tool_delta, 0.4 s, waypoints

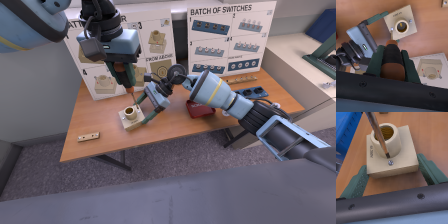R -113 399 256, -71 57 -40, -49 0 87, 86. L -120 227 255, 1 100 0, -99 1 12, 29. Camera 426, 0 84 54, 100 0 0

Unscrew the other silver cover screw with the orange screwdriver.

R500500500500500500492 L499499511500501569471
